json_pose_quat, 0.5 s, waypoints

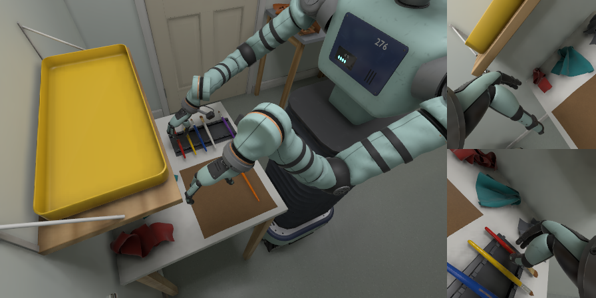R 538 -211 65, 0 0 -100, 100 0 0, 21, tips 13 22 104, 17 56 105, 3 57 105. L 548 122 245, 0 0 -100, -100 0 0, 81, tips 13 10 103, 18 -89 104, 3 -90 105. Base. Camera 626 338 709, -26 -54 -80, -92 40 3
{"right": {"position": [0.538, -0.211, 0.065], "rotation": [0.002, -0.707, -0.707, 0.001], "gripper": 0.021, "thumb": [0.013, 0.022, 0.104], "index": [0.017, 0.056, 0.105], "middle": [0.003, 0.057, 0.105]}, "left": {"position": [0.548, 0.122, 0.245], "rotation": [0.000, 0.707, -0.707, -0.002], "gripper": 0.081, "thumb": [0.013, 0.010, 0.103], "index": [0.018, -0.089, 0.104], "middle": [0.003, -0.090, 0.105]}, "base": [0.000, 0.000, 0.000]}

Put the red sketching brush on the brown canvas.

{"right": {"position": [0.551, -0.231, 0.047], "rotation": [-0.001, -0.707, -0.707, 0.000], "index": [0.018, 0.056, 0.105]}, "left": {"rotation": [0.000, 0.707, -0.707, -0.001]}}
